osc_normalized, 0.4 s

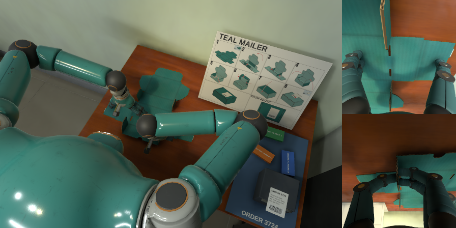R 333 -77 783, 27 -1 -96, -1 100 -1, 0, tips 0 -10 129, 12 5 130, -12 5 130. L 397 98 760, 0 -1 -100, 0 100 -1, 126, tips 0 86 139, 12 -83 142, -12 -83 142. Base. Camera 22 -250 1644, 43 17 -89, 34 -94 -1

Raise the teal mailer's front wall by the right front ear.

[0.061, -0.001, 0.025, -0.003, 0.447, -0.003, 1.00, 0.000, 0.000, 0.000, 0.000, 0.000, 0.000, 0.000, 0.000, 0.000, 0.000, 0.000, 0.000, 0.000, 0.000, 0.000, -1.00, 0.000, 0.000, 0.000, 0.000, 0.000, 0.000, 0.000, 0.000, 0.000, 0.000, 0.000, 0.000]
